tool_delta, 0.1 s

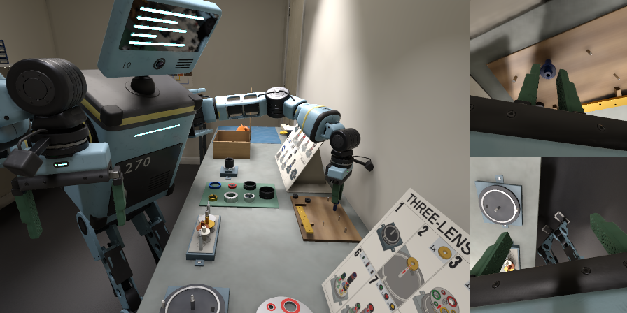R -241 245 373, 0 100 0, -96 0 -29, 110. L 353 454 851, 1 100 0, -61 1 -79, 24. Base. Camera 514, 0 34 94, 100 -1 0

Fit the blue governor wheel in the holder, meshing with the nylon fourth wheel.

R500500500 L500500503500500500500 B500500500
